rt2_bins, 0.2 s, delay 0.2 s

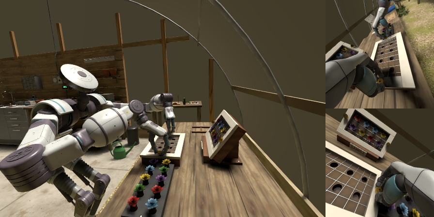R 750 -195 84, 0 1 -100, 100 -10 0, 16, tips 20 40 153, 34 77 154, 9 76 153. L 751 130 86, 1 1 -100, -45 89 0, 15, tips 23 -42 152, 33 -78 154, 8 -77 154. Base. Camera 950 -925 445, -22 96 -18, 98 21 -6

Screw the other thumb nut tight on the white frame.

0 128 128 127 128 128 128 220 126 120 130 128 132 129 128 130 129 128 128 128 128 128 129 224 129 136 130 128 125 129 128 123 130 128 128 128
